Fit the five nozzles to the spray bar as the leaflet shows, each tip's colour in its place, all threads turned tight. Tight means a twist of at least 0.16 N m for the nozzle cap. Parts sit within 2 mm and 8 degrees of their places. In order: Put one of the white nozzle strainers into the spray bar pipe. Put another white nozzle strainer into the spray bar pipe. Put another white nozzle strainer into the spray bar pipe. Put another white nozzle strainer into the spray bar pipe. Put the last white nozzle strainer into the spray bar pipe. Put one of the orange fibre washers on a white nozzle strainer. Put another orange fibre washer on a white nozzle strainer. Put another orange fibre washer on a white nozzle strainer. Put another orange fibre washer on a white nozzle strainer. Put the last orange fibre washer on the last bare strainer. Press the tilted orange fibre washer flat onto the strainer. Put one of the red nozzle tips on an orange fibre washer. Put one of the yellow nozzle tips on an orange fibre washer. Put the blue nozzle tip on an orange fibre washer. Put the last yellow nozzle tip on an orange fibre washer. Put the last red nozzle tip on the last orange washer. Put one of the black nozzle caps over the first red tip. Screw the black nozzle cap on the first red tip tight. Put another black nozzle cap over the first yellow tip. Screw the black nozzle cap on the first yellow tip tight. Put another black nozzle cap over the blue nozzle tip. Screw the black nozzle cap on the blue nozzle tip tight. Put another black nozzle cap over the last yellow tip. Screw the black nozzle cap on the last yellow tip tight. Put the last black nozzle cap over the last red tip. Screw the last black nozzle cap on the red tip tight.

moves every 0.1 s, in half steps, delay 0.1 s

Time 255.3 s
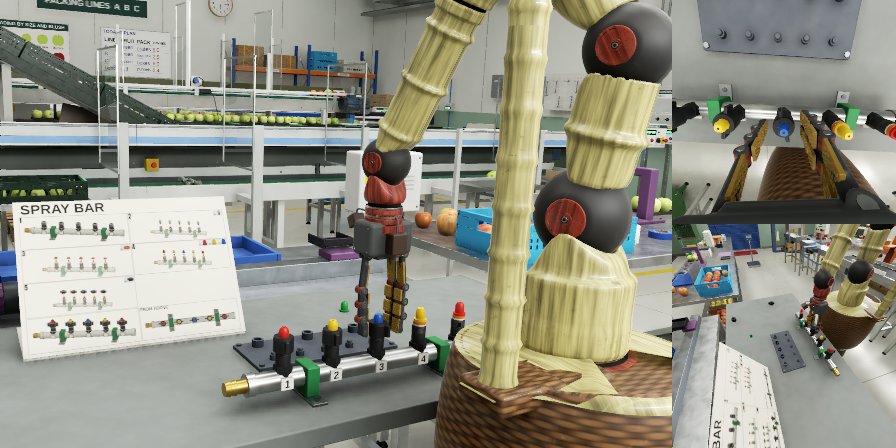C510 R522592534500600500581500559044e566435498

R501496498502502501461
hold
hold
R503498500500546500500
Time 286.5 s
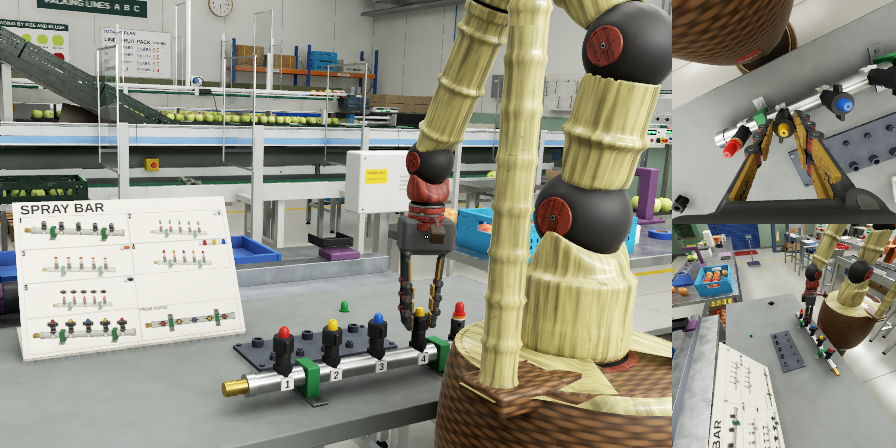C510 R542592546500600500400500506032e573434501

R506498499501608498500
R506498499500606500500
R506498499500606500500
R506498499500608500500
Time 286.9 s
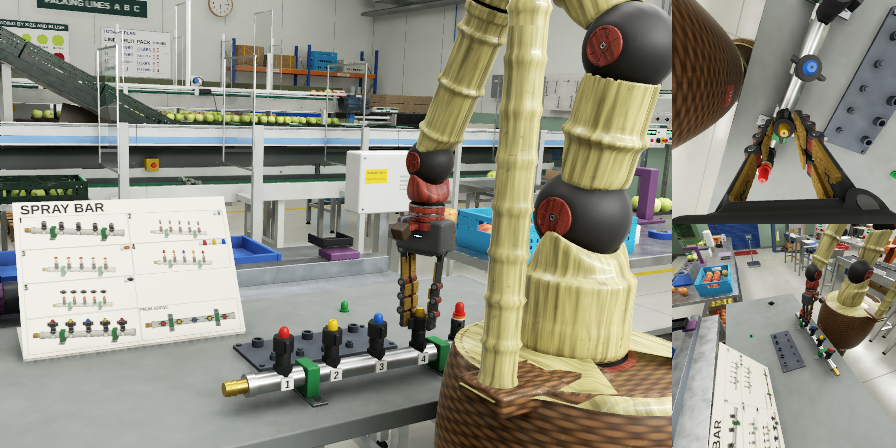C510 R542592546500600500432500574032e573434501

R504498498501608498500
R504498498501608498500
R504498498500608500500
R504498498500606500500
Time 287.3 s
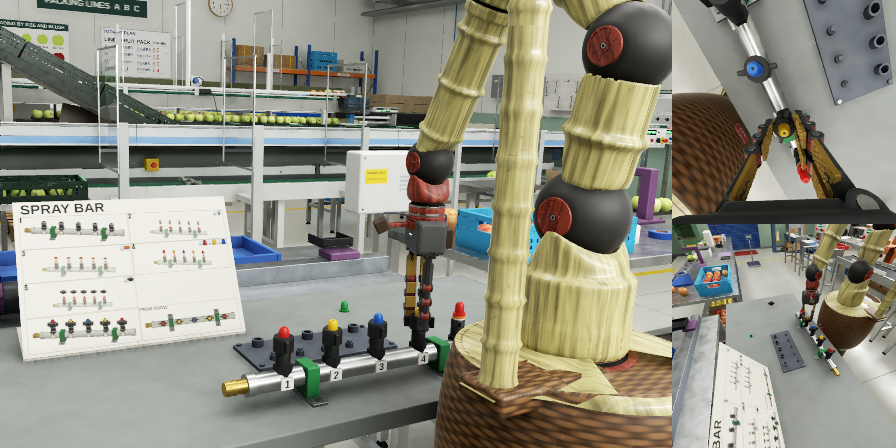C510 R542592546500600500505500600032e573434501

R504498498500602500500
R504498498500578500500
R504498498500550500531
R504498498500524500500
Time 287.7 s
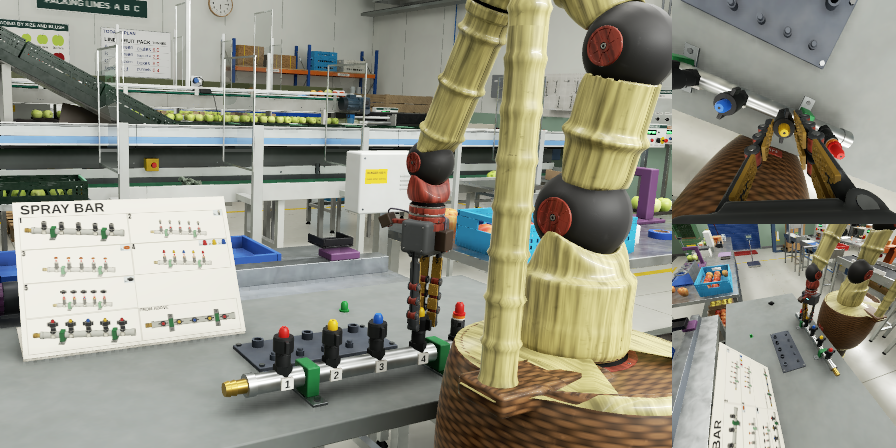C510 R542592545500600500563500577032e573434501

R504498498500508500500
hold
R504498498500500500500
hold
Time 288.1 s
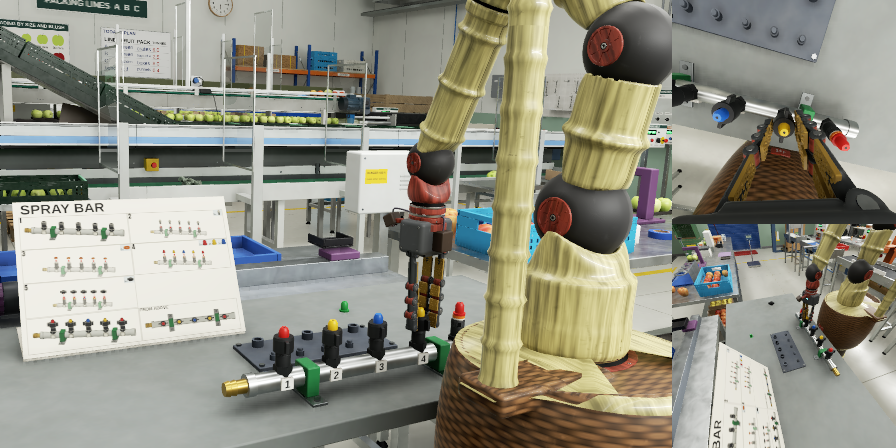C510 R542592545500600500569500572042e573434501

hold
hold
R501496498500492500500
R503496500500454500500
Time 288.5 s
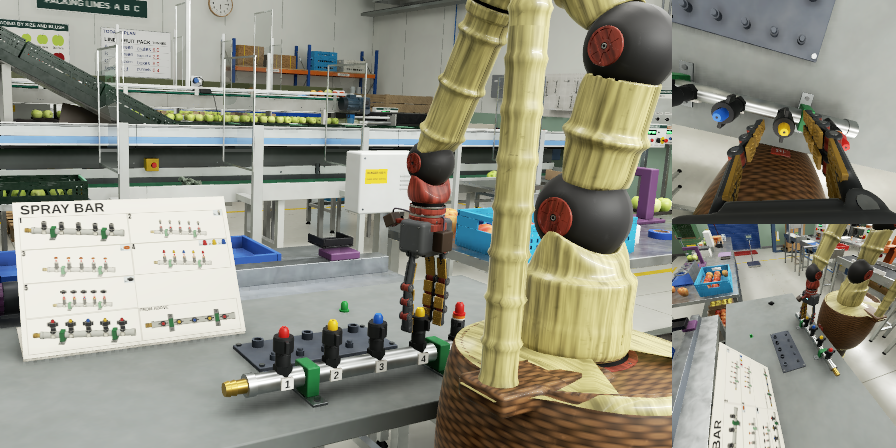C510 R542592545500600500569500573063e573434501

R502496501500412500500
R502498501500392500500
R503498500500388500500
R504498498500386500500
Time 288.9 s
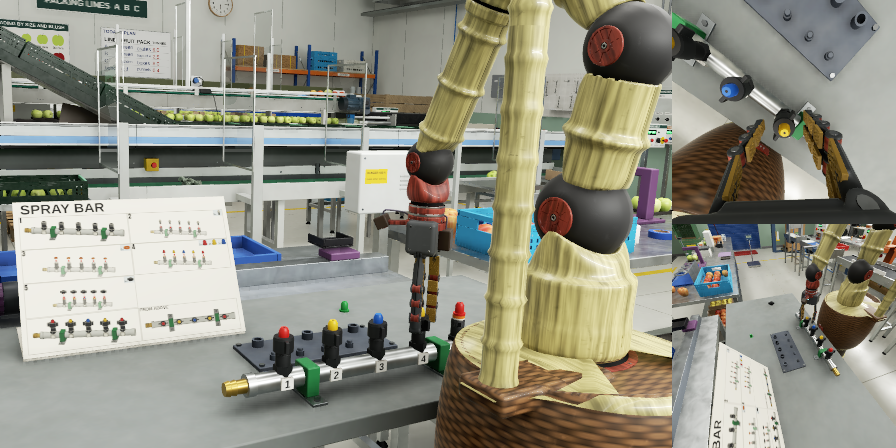C510 R542592545500600500512500599063e573434501

R504496498500386500500
R503496500499388502500
R503498500499388502500
R503498500500388500500
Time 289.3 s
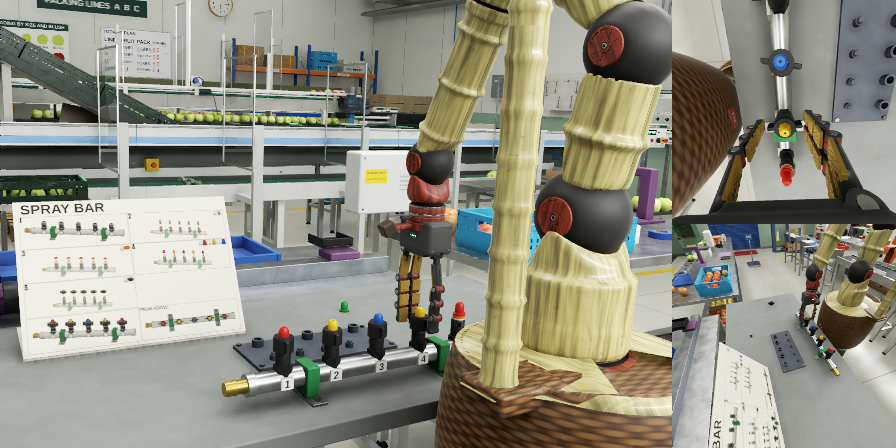C510 R542592545500600500435500576063e573434501

R503498500500388500500
R503496500500388500500
R504498501500388500500
R503498500500386500500
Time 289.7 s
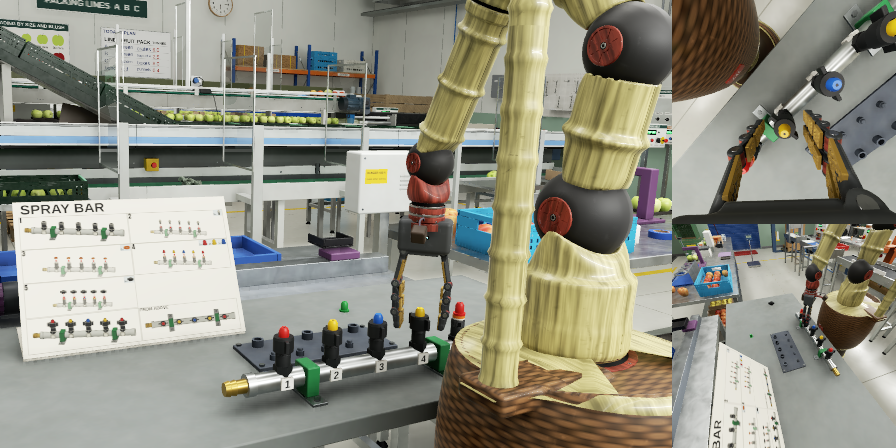C510 R542592545500600500400500503063e573434501

R503498500500386500500
R503496500500388500500
R503496500500388500500
R503498500500388500500
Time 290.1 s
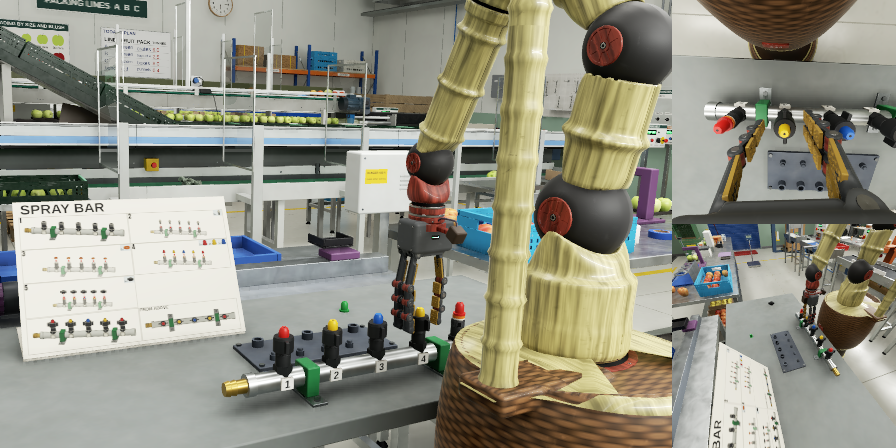C510 R542592546500600500431500428063e573434501

R502498501500388500500
R500498500500388500500
R501496498500388500500
R501496498500386500500
